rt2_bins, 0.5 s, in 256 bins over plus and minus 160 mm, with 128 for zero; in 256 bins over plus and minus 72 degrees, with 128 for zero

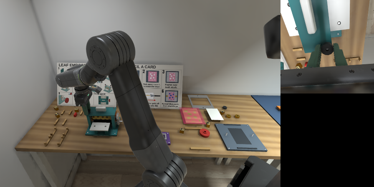R 580 44 140, 0 0 -100, -71 70 0, 26. Base. Camera -102 252 693, 63 -54 -56, -65 -76 0

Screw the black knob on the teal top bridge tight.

0 128 128 128 128 128 95 159 128 128 128
